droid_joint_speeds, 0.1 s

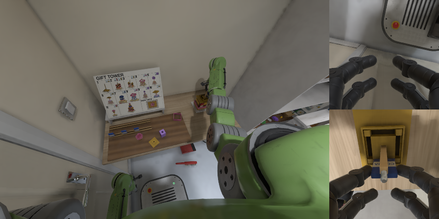R joints 27 48 22 32 130 118 112, 619 -518 1010, 0 -19 -98, 100 0 1, 30, tips 18 -22 147, 18 24 147, -18 17 145, -18 -17 145. L joints -4 -33 -4 108 24 -84 40, 195 190 691, 0 0 -100, -98 -20 0, 21, tips 18 18 146, 18 -18 147, -18 -18 147, -18 18 147. Torso joints 785. Base. Head -14 53. Camera 104 -19 1623, 58 -14 -80, -24 -97 0

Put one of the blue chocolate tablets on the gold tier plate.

[0.00, 0.00, 0.00, 0.00, 0.00, 0.00, 0.00, 0.88, 0.000, -0.055, 0.015, 0.000, 0.070, 0.021, 0.000, 0.000, 0.000, 0.000, 0.000, 0.000, 0.00, 0.00, 0.00, 0.00, 0.00, 0.00, 0.00, 0.84, 0.000, 0.000, 0.000, 0.000, 0.000, 0.000, 0.000, 0.000, 0.000, 0.000, 0.000, 0.000, 0.000, 0.000, 0.000, 0.00, 0.00, 0.00]
